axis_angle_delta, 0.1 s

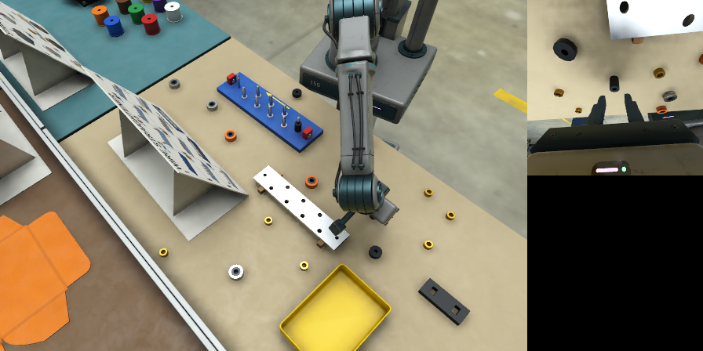R 531 283 62, -49 14 -86, -26 -97 -1, 34. Base. Camera 1035 323 883, -45 -32 -83, -53 85 -4

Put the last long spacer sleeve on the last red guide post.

position: 0.0 0.0 -0.6; rotation: -0.02 0.01 -1.00 0.5
base: 0.0 0.0 0.0
